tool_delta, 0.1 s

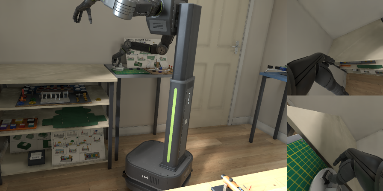R -216 349 2002, -9 98 18, -94 -2 -34, 15, tips 10 21 104, 13 59 106, 5 37 62, -9 34 55, -18 32 50. L -341 9 1431, 0 100 0, 87 0 -50, 81, tips 13 10 103, 18 -89 104, 3 -90 105, -11 -90 102, -24 -88 86. Base. Camera 1205, 2 29 96, 100 -6 0

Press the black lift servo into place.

R499499502500501500501t503499501i500500500m500500500r500500500l500500501 L501497500500500500500 B500500500
